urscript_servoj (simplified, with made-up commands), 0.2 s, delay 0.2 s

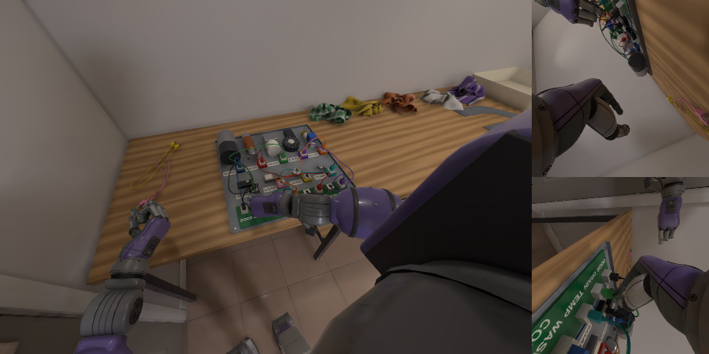R joints 11 57 -40 125 1 -26 -22, 395 -164 909, 78 -15 -60, 19 98 0, 0, tips 15 40 123, 16 55 125, 6 44 70, -10 41 62. L joints -2 24 -17 117 8 -1 -79, 457 138 999, 98 21 4, -21 98 -5, 12, tips 15 -27 124, 15 -66 125, 6 -43 74, -10 -40 66. Torso joints 517. Base. Head -28 50. Camera 98 -36 1409, 57 -30 -76, -47 -88 0
right: servoj([0.1869, 1.0011, -0.6950, 2.1798, 0.0188, -0.4599, -0.3766])
right: rq_move(255)
right: set_thumb([0.015, 0.040, 0.123])
right: set_index([0.016, 0.055, 0.125])
right: set_middle([0.006, 0.044, 0.070])
right: set_ring([-0.010, 0.041, 0.062])
left: servoj([-0.0326, 0.4178, -0.2918, 2.0410, 0.1408, -0.0208, -1.3848])
left: rq_move(222)
left: set_thumb([0.015, -0.027, 0.124])
left: set_index([0.015, -0.066, 0.125])
left: set_middle([0.006, -0.043, 0.074])
left: set_ring([-0.010, -0.040, 0.066])
set_torso([0.517])
set_base([0.000, 0.000, 0.0000])
set_head([-0.4880, 0.8711])

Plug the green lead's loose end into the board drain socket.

right: servoj([0.1700, 0.9880, -0.6919, 2.1411, -0.0010, -0.4236, -0.3765])
right: set_thumb([0.016, 0.045, 0.122])
right: set_index([0.017, 0.049, 0.123])
right: set_middle([0.006, 0.044, 0.067])
right: set_ring([-0.010, 0.041, 0.059])
left: servoj([-0.0297, 0.4167, -0.2928, 2.0401, 0.1405, -0.0229, -1.3851])
left: set_index([0.015, -0.066, 0.126])
